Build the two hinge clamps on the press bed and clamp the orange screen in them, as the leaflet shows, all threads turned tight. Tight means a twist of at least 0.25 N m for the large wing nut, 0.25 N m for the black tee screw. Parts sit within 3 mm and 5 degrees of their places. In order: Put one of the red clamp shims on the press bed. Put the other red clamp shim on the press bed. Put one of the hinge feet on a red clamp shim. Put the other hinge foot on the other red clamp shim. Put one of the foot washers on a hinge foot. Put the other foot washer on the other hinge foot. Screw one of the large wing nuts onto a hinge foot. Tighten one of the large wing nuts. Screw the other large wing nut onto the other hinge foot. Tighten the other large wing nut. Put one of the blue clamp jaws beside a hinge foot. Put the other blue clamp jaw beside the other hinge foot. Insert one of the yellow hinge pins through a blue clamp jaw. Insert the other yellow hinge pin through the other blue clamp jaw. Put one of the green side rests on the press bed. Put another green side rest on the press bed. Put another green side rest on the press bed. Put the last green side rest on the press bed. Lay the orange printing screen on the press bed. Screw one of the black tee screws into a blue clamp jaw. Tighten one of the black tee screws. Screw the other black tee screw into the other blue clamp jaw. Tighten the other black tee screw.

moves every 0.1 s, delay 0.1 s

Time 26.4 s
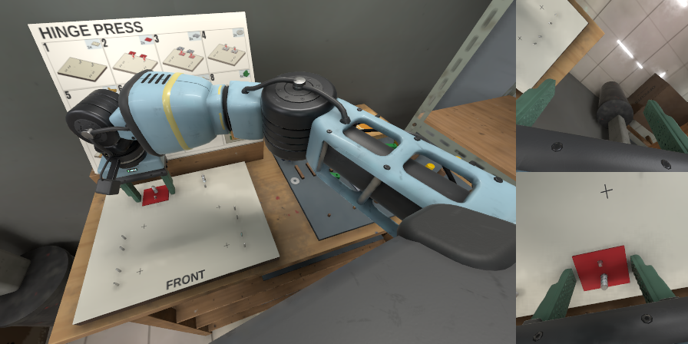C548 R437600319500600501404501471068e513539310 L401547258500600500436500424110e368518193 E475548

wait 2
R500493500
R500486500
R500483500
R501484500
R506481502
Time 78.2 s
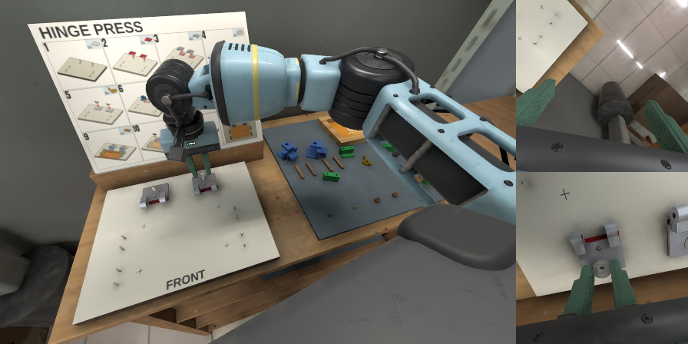C548 R465593330501600500404500471021e541535323 L401547258500600500436500424110e368519194 E475548

R500504500
R500505500e500500500
R500505500e499500500
R500505500e499500500
R500505500
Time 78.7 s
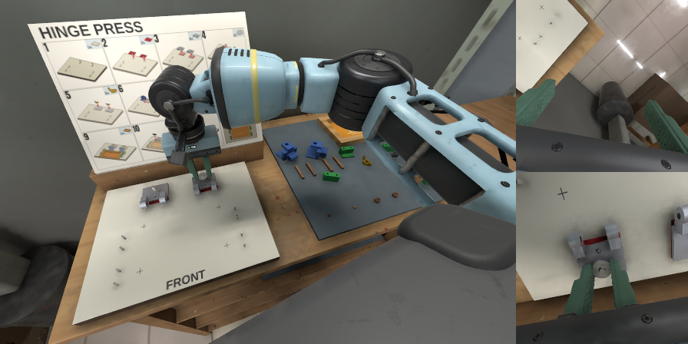C548 R465595330501600500404500471021e541535323 L401547258500600500436500424110e368519194 E475548

R500504500
R500505500
R500504500
R500503500
hold
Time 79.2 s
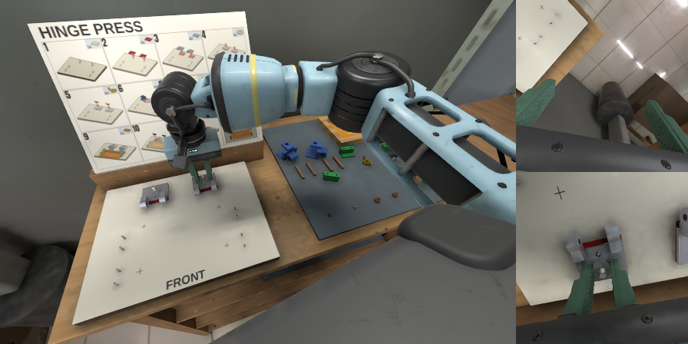C548 R465598330501600500404501471021e541536323 L401547258500600500436500424110e368519194 E475548

R500501500
hold
hold
R500501500500500500510
R500501500500500500509
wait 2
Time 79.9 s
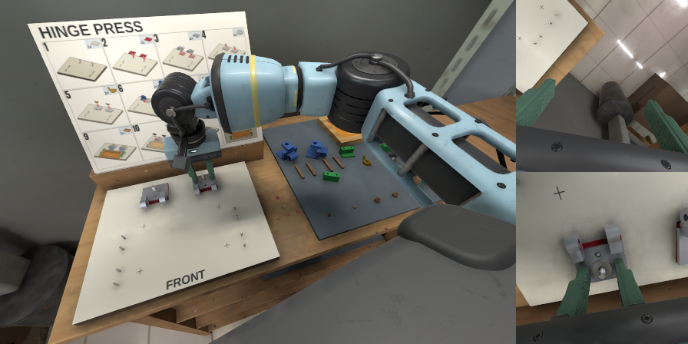C548 R465598330501600500404501471030e541536323 L401547258500600500436500424110e368519194 E475548

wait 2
R500494500
R500487500
R502484501
R506486501500502500500
R519487503500506500500
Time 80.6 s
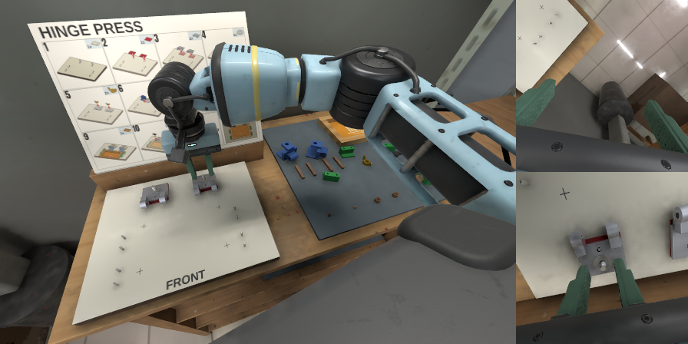C548 R466593330501600500404501471030e541534323 L401547258500600500436500424110e368519194 E475548

R533488506500511500500
R549491509500515500500
R559496510499519500500
R564499511499521500500e561498500
R565500511500521500500e562496495
